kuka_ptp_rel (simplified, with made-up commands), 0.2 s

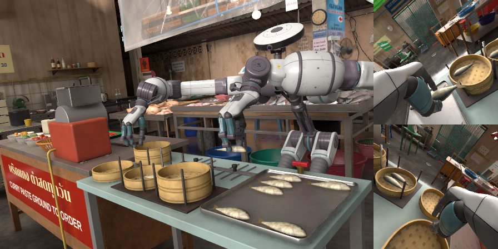R joints 130 63 -91 100 69 -64 42, 833 -364 114, -1 1 -100, 100 -1 -1, 18, tips 22 39 154, 30 77 154, 6 77 154. L joints 127 48 -83 100 57 -73 54, 874 209 160, 9 4 -99, -100 1 -9, 16, tips 22 -33 153, 23 -83 154, 9 -56 79. Torso joints 292. Base. Camera 1598 749 379, -69 -71 -15, -70 71 -11

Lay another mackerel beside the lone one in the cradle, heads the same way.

R: PTP_REL {A1 0.21, A2 0.00, A3 0.10, A4 0.02, A5 0.11, A6 -0.19, A7 -0.06}
R: GRIP(18.0)
L: PTP_REL {A1 0.48, A2 -5.07, A3 -0.13, A4 -3.07, A5 -1.82, A6 -1.01, A7 1.56}
L: GRIP(0.7)
SET_torso({t1 -2.2})
